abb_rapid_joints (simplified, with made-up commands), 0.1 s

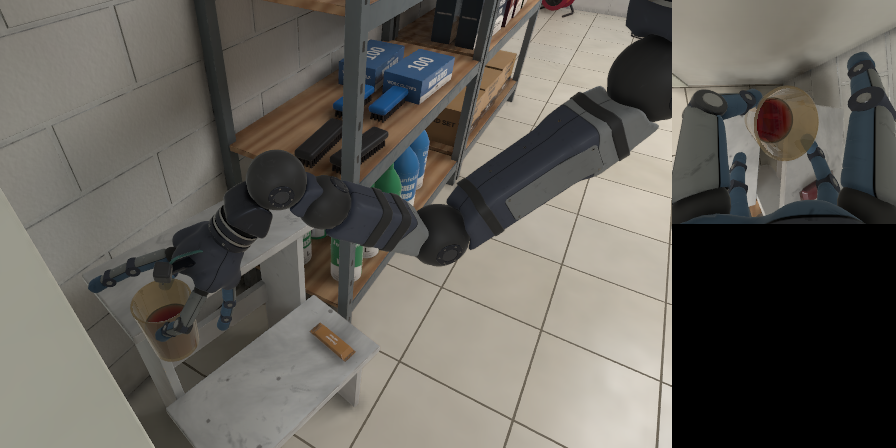R joints 45 45 84 -2 -86 92, 468 -467 592, 47 -47 -74, -71 -71 0, 71, tips 0 -44 146, 92 0 145, 0 43 146, -93 0 144. Torso joints 11. Base. Camera 685 -68 1087, -65 -38 -66, -52 86 1
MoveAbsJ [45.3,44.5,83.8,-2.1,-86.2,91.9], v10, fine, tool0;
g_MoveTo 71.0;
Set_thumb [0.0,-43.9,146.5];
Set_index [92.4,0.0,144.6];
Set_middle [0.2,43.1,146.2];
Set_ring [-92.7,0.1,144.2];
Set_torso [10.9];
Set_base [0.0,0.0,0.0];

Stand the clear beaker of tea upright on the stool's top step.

MoveAbsJ [45.0,45.2,83.5,1.8,-86.6,88.3], v200, fine, tool0;
g_MoveTo 56.5;
Set_thumb [0.0,-31.4,143.6];
Set_index [92.2,0.0,144.6];
Set_middle [1.2,26.0,142.2];
Set_ring [-92.4,0.1,144.4];
Set_base [-0.3,-0.1,0.0];
